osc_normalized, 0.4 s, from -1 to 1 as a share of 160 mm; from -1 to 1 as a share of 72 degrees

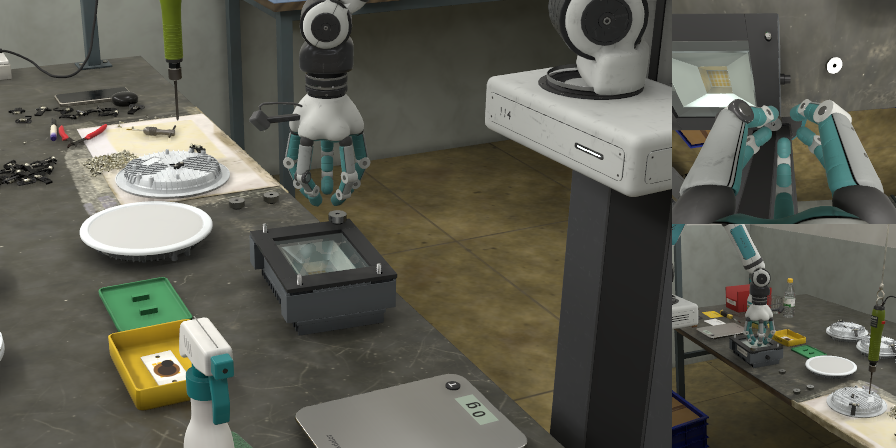R 388 -175 118, 0 0 -100, -90 -44 0, 34, tips 0 -25 147, 24 -8 147, 15 20 147, -15 20 147, -23 -7 146. Camera 1080 1187 716, -42 -82 -39, -89 46 0

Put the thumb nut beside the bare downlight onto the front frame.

[0.110, -0.229, 0.013, 0.005, 0.001, 0.570, 0.57, 0.000, 0.000, 0.000, 0.000, 0.000, 0.000, 0.000, 0.000, 0.000, 0.000, 0.000, 0.000, 0.000, 0.000, 0.000]
